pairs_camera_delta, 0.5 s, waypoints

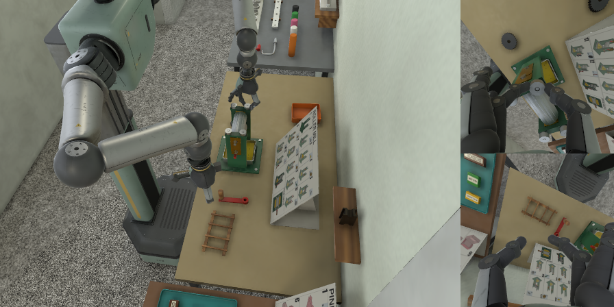R -77 125 1119, 5 62 78, -32 -73 60, 36, tips 0 -28 145, 23 102 129, 0 26 147, -23 102 129. L 73 -206 1467, 5 62 79, 75 50 -44, 20, tips 0 20 145, 23 -79 145, 0 -18 146, -23 -79 145. Base. Camera 1277, -5 -62 -78

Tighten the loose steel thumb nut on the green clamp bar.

R: position x=+0 y=+0 z=+0 thumb thumb_x=+0 thumb_y=+0 thumb_z=-1 index index_x=+0 index_y=+0 index_z=+0 middle middle_x=+0 middle_y=+0 middle_z=-1 ring ring_x=+0 ring_y=+0 ring_z=+0 | L: position x=-1 y=+1 z=-1 rotation rx=+2.7 ry=+37.9 rz=+48.3 grip=-15 thumb thumb_x=+0 thumb_y=-14 thumb_z=-5 index index_x=+0 index_y=+0 index_z=+0 middle middle_x=+0 middle_y=+21 middle_z=-10 ring ring_x=+0 ring_y=+0 ring_z=+0 | base forward=+0 left=+0 turn_left=+0.0
